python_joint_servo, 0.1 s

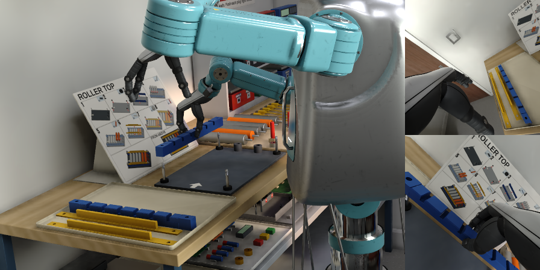R joints 7 39 6 114 24 -80 29, 454 -421 109, 1 0 -100, 94 -34 1, 19, tips 15 29 124, 21 62 125, 4 63 125. L joints 110 33 -85 129 71 -95 93, 412 89 336, 0 0 -100, -100 0 0, 96, tips 15 12 123, 21 -106 124, 4 -106 125. Torso joints 363. Base. Camera 69 1482 623, 18 -95 -26, -98 -16 -8
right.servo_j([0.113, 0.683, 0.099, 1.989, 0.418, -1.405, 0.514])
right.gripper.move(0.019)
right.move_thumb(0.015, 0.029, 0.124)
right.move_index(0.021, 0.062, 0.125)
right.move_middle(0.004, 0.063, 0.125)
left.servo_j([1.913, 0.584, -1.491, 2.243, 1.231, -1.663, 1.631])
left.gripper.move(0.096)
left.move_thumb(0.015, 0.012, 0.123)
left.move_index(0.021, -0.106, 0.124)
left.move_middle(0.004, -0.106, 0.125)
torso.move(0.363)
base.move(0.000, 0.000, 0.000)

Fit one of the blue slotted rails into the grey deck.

right.servo_j([0.109, 0.670, 0.083, 1.966, 0.394, -1.388, 0.518])
right.gripper.move(0.004)
right.move_thumb(0.017, 0.045, 0.119)
right.move_index(0.020, 0.051, 0.122)
right.move_middle(0.004, 0.058, 0.123)
left.servo_j([1.913, 0.585, -1.491, 2.244, 1.231, -1.663, 1.631])
